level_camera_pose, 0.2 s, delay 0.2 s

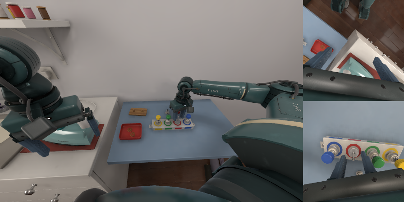R 154 426 404, 1 100 0, -93 1 -38, 38. L -215 252 154, 0 100 0, -88 0 -48, 110. Base. Camera 499, 0 61 80, 100 0 0
R539607351501600500407501462038 L446563288500600500412500452110 B500500500

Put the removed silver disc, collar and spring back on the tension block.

R536597357
